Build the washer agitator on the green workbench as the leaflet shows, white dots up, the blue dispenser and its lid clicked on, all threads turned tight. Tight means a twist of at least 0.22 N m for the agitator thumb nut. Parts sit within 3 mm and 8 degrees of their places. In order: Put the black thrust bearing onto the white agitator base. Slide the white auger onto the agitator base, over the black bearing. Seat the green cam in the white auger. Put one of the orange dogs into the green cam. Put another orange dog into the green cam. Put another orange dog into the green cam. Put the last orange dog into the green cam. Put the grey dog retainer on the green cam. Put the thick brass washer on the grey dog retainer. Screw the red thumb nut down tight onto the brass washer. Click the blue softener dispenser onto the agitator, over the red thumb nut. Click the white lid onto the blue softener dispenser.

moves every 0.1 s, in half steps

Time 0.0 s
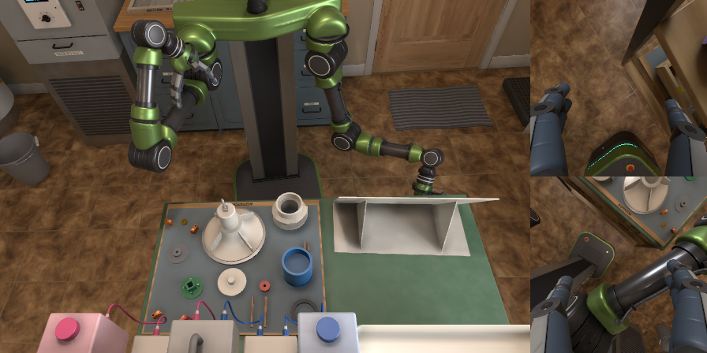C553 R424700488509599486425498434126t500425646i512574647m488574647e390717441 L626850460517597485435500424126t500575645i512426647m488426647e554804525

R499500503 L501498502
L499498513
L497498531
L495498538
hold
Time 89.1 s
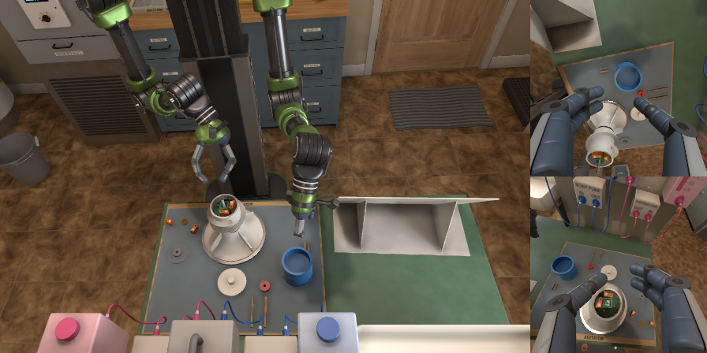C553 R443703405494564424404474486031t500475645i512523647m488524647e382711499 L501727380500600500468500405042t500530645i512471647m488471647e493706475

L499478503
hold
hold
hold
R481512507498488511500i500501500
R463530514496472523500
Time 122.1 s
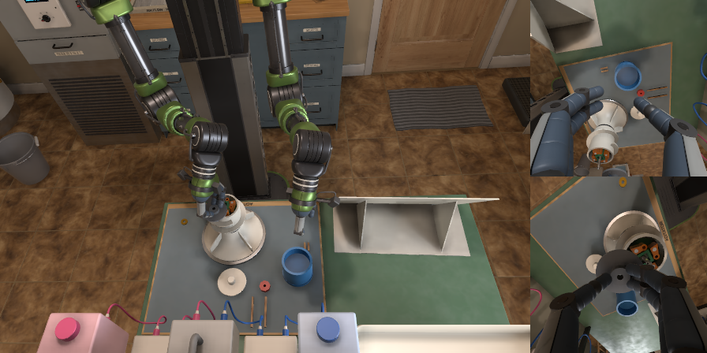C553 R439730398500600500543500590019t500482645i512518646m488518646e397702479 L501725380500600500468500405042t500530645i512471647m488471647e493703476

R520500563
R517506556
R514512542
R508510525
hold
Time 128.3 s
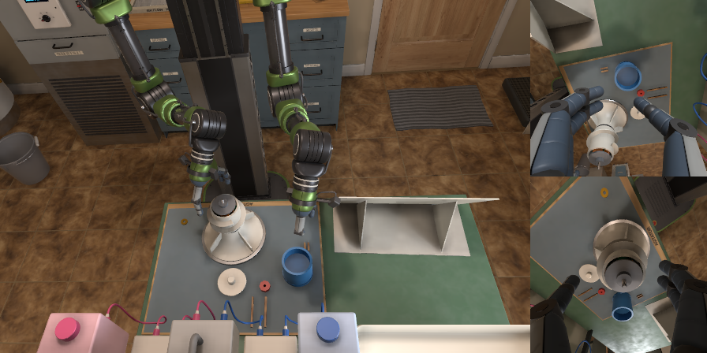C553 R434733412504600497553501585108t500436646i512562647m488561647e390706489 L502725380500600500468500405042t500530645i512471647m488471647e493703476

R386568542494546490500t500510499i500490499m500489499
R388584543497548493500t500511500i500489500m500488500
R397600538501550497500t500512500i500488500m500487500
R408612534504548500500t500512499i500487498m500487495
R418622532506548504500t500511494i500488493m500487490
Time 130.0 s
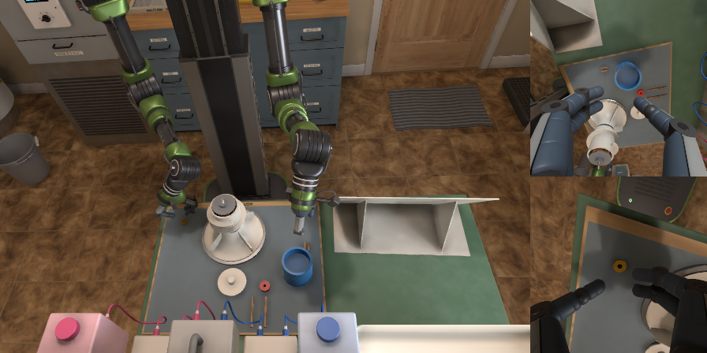C553 R398780425498600499594502533033t500475629i512525630m488524630e376707506 L501725380500600500468500405042t500530645i512471647m488471647e493702476

hold
hold
R501498502
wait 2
R501518502
R501534502
R501548502
R501550502
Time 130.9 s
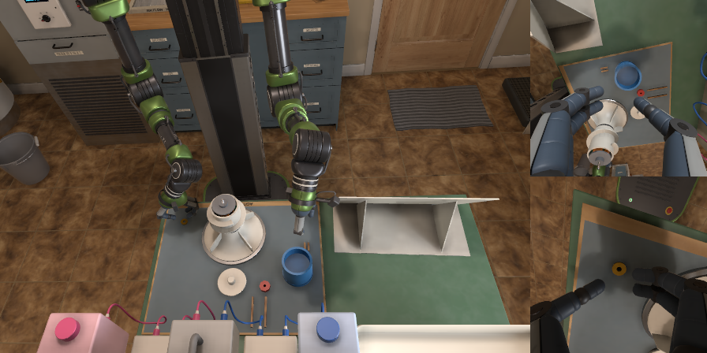C553 R398783425498600500594502533033t500474629i512524630m488525631e377708505 L501725380500600500468500405042t500530645i512471647m488471647e493702476

R501546502
R500538500
R499524503
R499512503
R499504503
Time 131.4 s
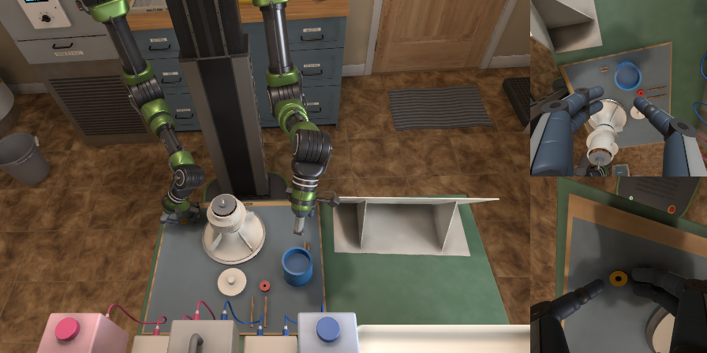C553 R398792425498600499594502533033t500474629i512524630m488525631e378708503 L501725380500600500468500405042t500530645i512471647m488471647e493702476

hold
hold
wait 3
R501502502
hold
hold
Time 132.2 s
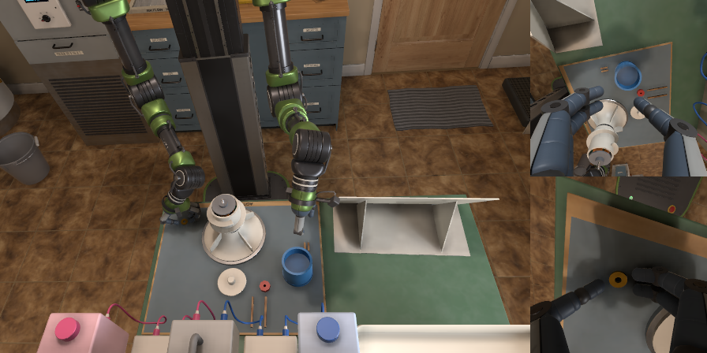C553 R398792425498600499594502533033t500474629i512524630m488525631e378708503 L501725380500600500468500405042t500530645i512471647m488471647e493702476

hold
R498500501
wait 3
Rt500504501i500496501m500495500
hold
Rt500505500i500495500m500495500
Rt500505500i500495500m500495500
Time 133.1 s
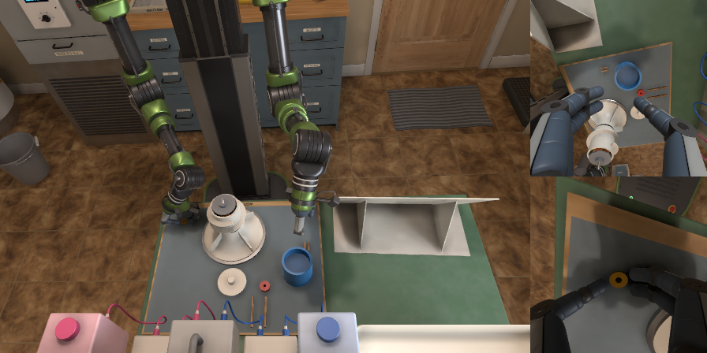C553 R398792425498600499594502533025t500478630i512521631m488520631e378708503 L501725380500600500468500405042t500530645i512471647m488471647e493702476

Rt500505500i500495500m500495500
Rt500505500i500495500m500495500
Rt500505500i500495500m500495500
Rt500505500i500495500m500495500
Rt500505500i500495500m500495500
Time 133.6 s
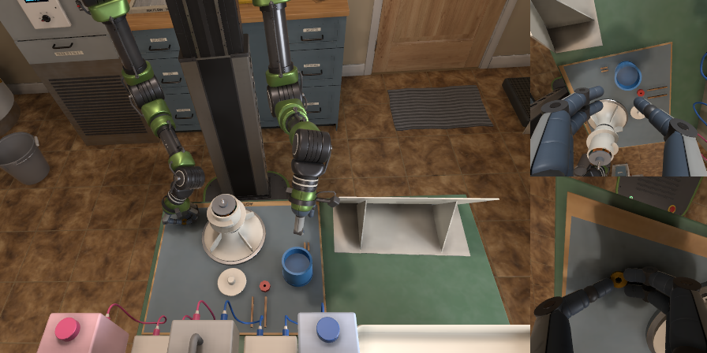C553 R398792425498600499594502533011t500486630i512514631m488513631e378708503 L501725380500600500468500405042t500530645i512471647m488471647e493702476

Rt500505500i500499500m500499500
R499502503t500502498i500498498m500498498
Rt500505496i500496497m500496497
Rt500507495i500493496m500493496
hold
Rm500494497
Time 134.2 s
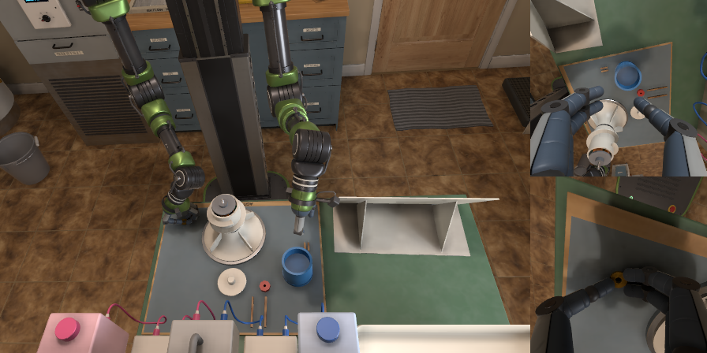C553 R398792425498600499594502533010t500486630i512514631m488513631e378708503 L501725380500600500468500405042t500530645i512471647m488471647e493702476

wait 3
R501482502
R503462501499498498500
R510434498498490494500
R520414497498480490500
R533392491497466486500
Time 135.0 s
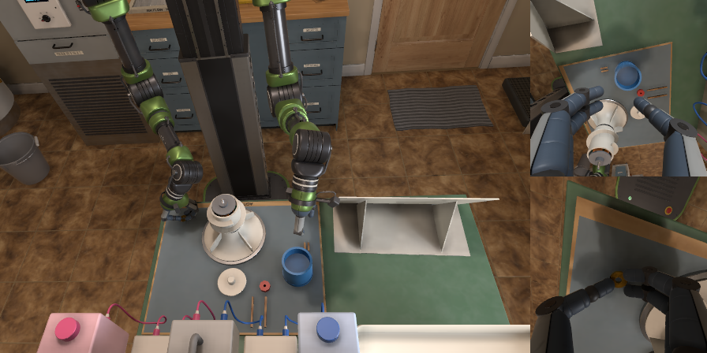C553 R399784424501600499593500538010t500486630i512514631m488513631e376708506 L501725380500600500468500405042t500530645i512471647m488471647e493703476

R544376487496454484500
R552364484492446486500
R556358483490440487500
R556356485487436490500
R560356483486432492500
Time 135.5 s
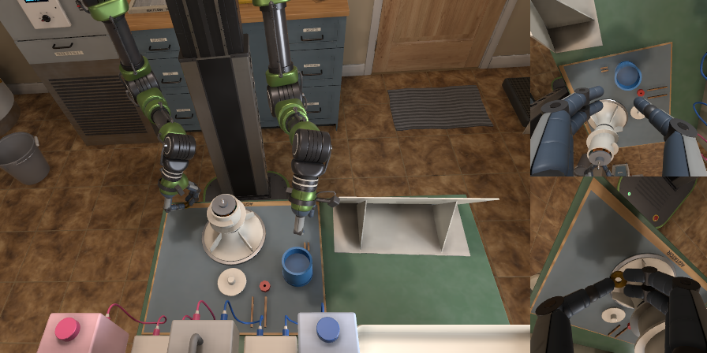C553 R410758421511599496573494568010t500486630i512514631m488513631e374707510 L501725380500600500468500405042t500530645i512471647m488471647e493702475

R567362480484430498500
R579372476483428500500
R596398471487426505500
R610424468492426512500
R613456465498430516500
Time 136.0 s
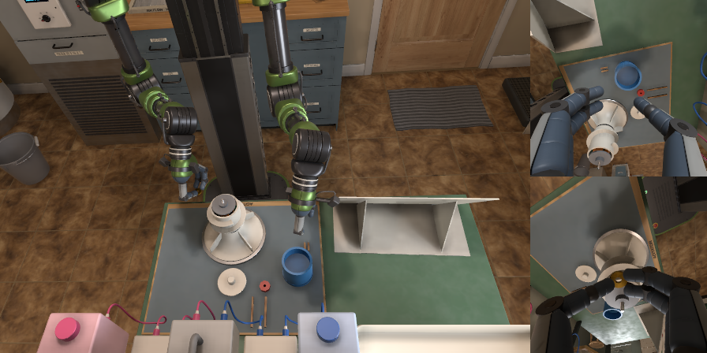C553 R427734416512599493531503595010t500486630i512514631m488513631e378708503 L501725380500600500468500405042t500530645i512471647m488471647e493702475

R611482466501436519500
R596500471505446519500
R579506478505456518500
R551506487504472511500
R526502494
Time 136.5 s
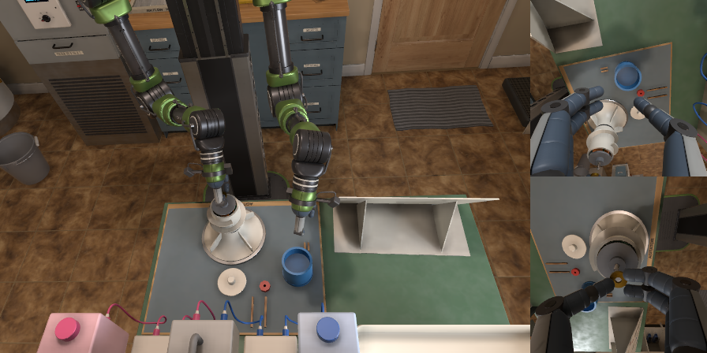C553 R445733410501600498494502600010t500486630i512514631m488513631e390706490 L502725380500600500468500405042t500530645i512471647m488471647e493703476

R508500499501494502500
hold
hold
hold
R488504502499500503500
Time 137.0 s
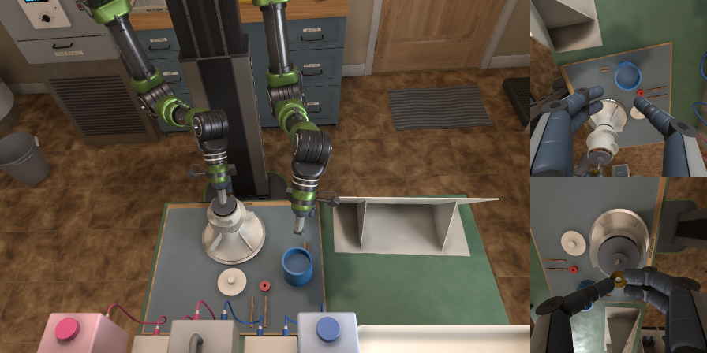C553 R446733409500600499492501600010t500486630i512514631m488513631e391705489 L501725380500600500468500405042t500530645i512471647m488471647e493703476

R479508502497500503500
R477514502498500505500
R482516503
hold
hold
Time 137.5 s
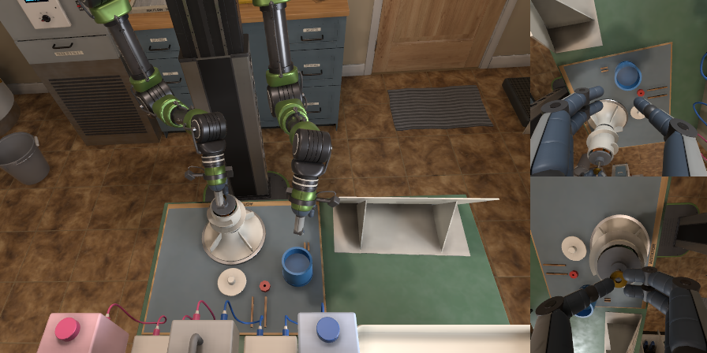C553 R443736409498600498491502600010t500486630i512514631m488513631e389706491 L501725380500600500468500405042t500530645i512471647m488471647e493703476

hold
R498500501
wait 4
R499502503
R499508503499500498500
R499512503
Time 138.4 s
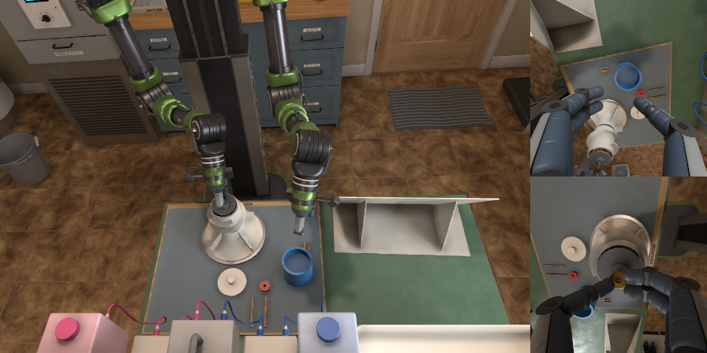C553 R443737409498600498492502600010t500486630i512514631m488513631e389706491 L501725380500600500468500405042t500530645i512471647m488471647e493703476

R499514503
R499514503499500498500
R499514503
R499514503499500498500
R499514503
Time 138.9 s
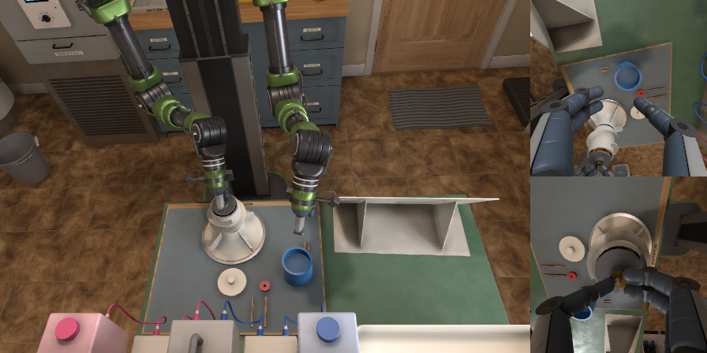C553 R443740409499600498492502600010t500486630i512514631m488513631e388706492 L501725380500600500468500405042t500530645i512471647m488471647e493703476

R499510503499500498500
hold
R499498503
hold
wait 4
Rt500507496i500494497 L494500500
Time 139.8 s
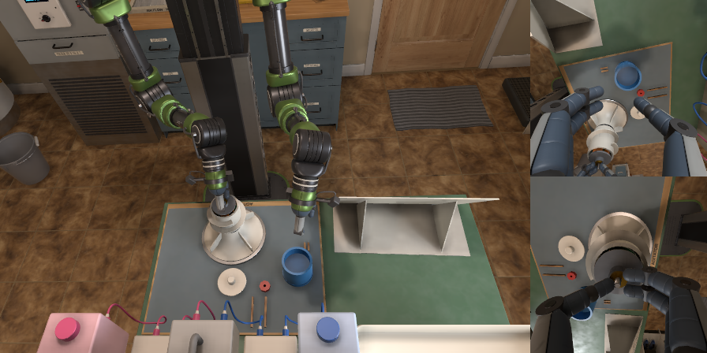C553 R443741409499600497492503600010t500486630i512514631m488513631e388706492 L501725380500600500468500405042t500530645i512471647m488471647e493703476

Rt500503498i500497499m500497499 L474512489496502500500
Rt500499500i500501500m500501500 L448528475492504501500
Rt500498500i500502500m500502500 L422554459490504502500
Rt500497500i500503500m500504500 L407578453490504502500
Rt500493500i500507500m500507500 L404602451493502503500
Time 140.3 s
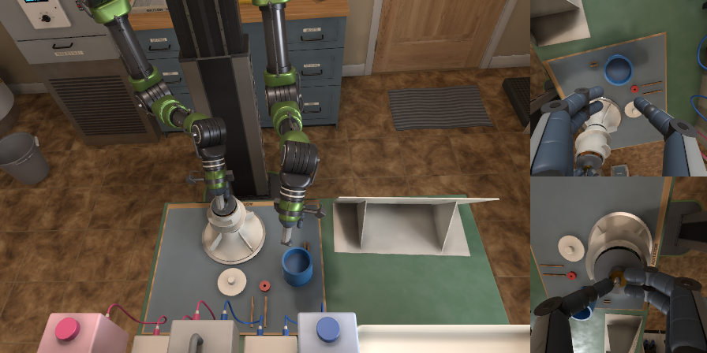C553 R443741409499600497492503600014t500484630i512516631m488515631e388706492 L491732374499600496467496406042t500530645i512471647m488471647e491703476

R496494501t500492500i500507500m500508500 L410622456
R493468498500502500500 L422636459498498501500
R489444494500506496500 L433644466500496500500
R480444488504522481500 L442642471502496499500
R474464482506542466500 L449636475504496499500
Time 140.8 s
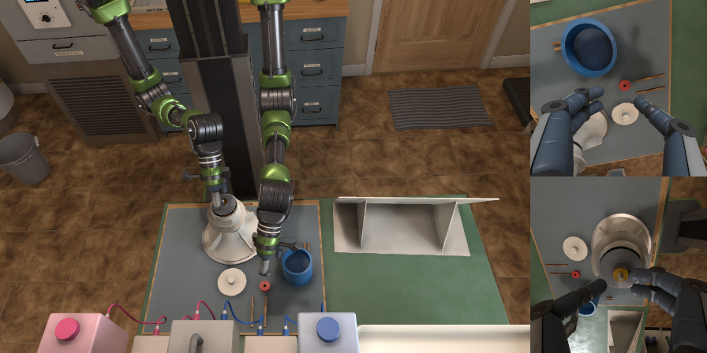C553 R442734408502600498495502600029t500477630i512522631m488522631e388706491 L476759366499600496467495406042t500530645i512471647m488471647e486701471

R466488479512558453500 L455618479506498498500
R463502478514568447500 L463596482507498497500
R462510478518572446500 L474562489
R462514480518574448500
R464516480518574448500
